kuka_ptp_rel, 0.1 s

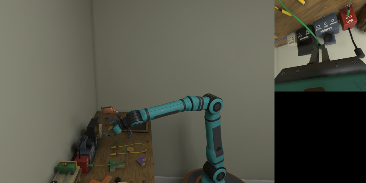R joints -20 7 90 -43 45 57, 866 174 1063, 76 -24 -60, 29 96 -1, 10. Camera 694 1312 1731, -1 -95 -32, -100 1 2

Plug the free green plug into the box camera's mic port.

PTP_REL {A1 0.58, A2 0.72, A3 1.26, A4 0.80, A5 -3.51, A6 -1.77}
GRIP(0.3)
